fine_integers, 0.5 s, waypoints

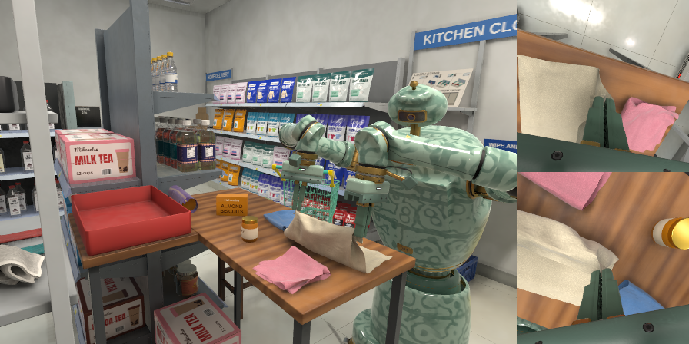R 627 -77 106, 14 0 -99, 67 -73 10, 2. L 618 130 99, 14 1 -99, 99 8 14, 2. Base. Camera 1204 545 374, -57 -80 -20, -82 58 2
62702,-7733,10644,28661,11271,2071,181,61815,13046,9930,20535,22371,1584,172,0,0,0

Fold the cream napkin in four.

58257,-8264,7364,28477,12363,1174,55,57392,12802,6981,20824,22690,1000,0,0,22,1
